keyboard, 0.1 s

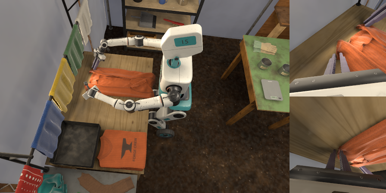R -384 1485 1042, -43 81 -41, 60 -9 -80, 16. L -403 1485 790, -35 80 48, 72 -9 69, 16. Base. Camera 2304, 5 89 45, 100 -6 0

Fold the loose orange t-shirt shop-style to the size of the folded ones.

R> d1 s1 x5 L> d1 w1 x6
